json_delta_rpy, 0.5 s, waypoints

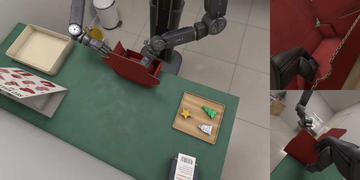R 395 -180 110, 4 49 -87, 6 87 49, 52, tips 13 6 104, 18 72 105, 3 71 105, -10 72 102, -23 74 92. L 389 23 13, 14 -6 -99, -91 38 -15, 0, tips 18 -37 68, 14 -42 105, 5 -36 62, -8 -34 55, -19 -32 50. Base. Camera 778 244 869, -29 -22 -93, -40 91 -9

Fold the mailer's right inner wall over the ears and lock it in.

{"right": {"position": {"x": 3.6, "y": 62.8, "z": 6.9}, "rotation": {"roll": -5.3, "pitch": 0.3, "yaw": 0.1}, "grip": 0.66, "thumb": {"thumb_x": 0.1, "thumb_y": -0.1, "thumb_z": 0.0}, "index": {"index_x": 0.0, "index_y": 0.2, "index_z": 0.0}, "middle": {"middle_x": 0.0, "middle_y": 2.1, "middle_z": 0.0}, "ring": {"ring_x": 0.0, "ring_y": 0.2, "ring_z": 0.0}, "little": {"little_x": 0.1, "little_y": 0.0, "little_z": 0.0}}, "left": {"position": {"x": 0.9, "y": 0.6, "z": -6.8}, "rotation": {"roll": 0.4, "pitch": 0.4, "yaw": 0.0}, "thumb": {"thumb_x": 0.5, "thumb_y": 0.0, "thumb_z": 0.9}, "index": {"index_x": -2.0, "index_y": -13.1, "index_z": 2.0}, "middle": {"middle_x": 0.0, "middle_y": 0.0, "middle_z": -0.1}, "ring": {"ring_x": 0.0, "ring_y": 0.0, "ring_z": -0.1}, "little": {"little_x": 0.0, "little_y": 0.0, "little_z": -0.1}}, "base": {"forward": -0.1, "left": -0.1, "turn_left": 0.0}}
